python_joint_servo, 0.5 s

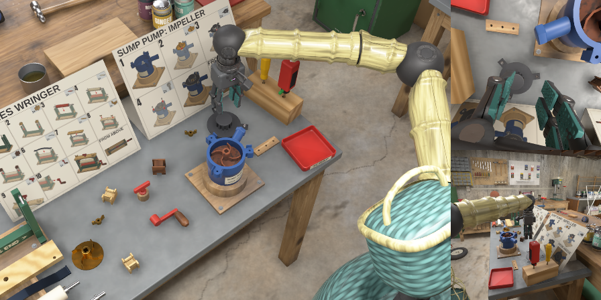R joints 107 34 79 90 104 89 -123, 813 -106 168, 1 1 -100, 4 100 1, 46. Torso joints 522. Base. Camera -73 480 1371, 49 -33 -80, -52 -85 3
arm.servo_j([1.871, 0.586, 1.384, 1.567, 1.817, 1.546, -2.145])
arm.gripper.move(0.046)
torso.move(0.522)
base.move(0.000, 0.000, 0.000)

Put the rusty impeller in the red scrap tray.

arm.servo_j([1.920, 0.586, 1.431, 1.781, 1.864, 1.561, -2.042])
